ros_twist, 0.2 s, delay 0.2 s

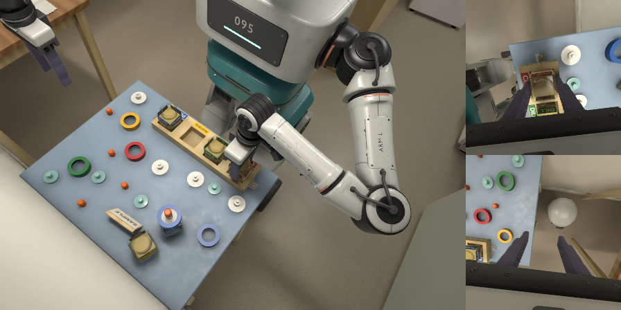R 420 -384 179, 0 0 -100, 1 -100 0, 66. L 275 130 61, 0 0 -100, 100 1 0, 54. Base. Camera 608 272 800, -42 -22 -88, -60 79 9

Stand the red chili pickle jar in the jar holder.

right_twist: {linear: {x: 0.000, y: 0.000, z: 0.000}, angular: {x: 0.00, y: 0.00, z: 0.00}}
right_gripper: {position: 0.066}
left_twist: {linear: {x: 0.000, y: 0.000, z: 0.000}, angular: {x: 0.00, y: 0.00, z: 0.00}}
left_gripper: {position: 0.066}
cmd_vel: {linear: {x: 0.000, y: 0.000}, angular: {z: 0.00}}
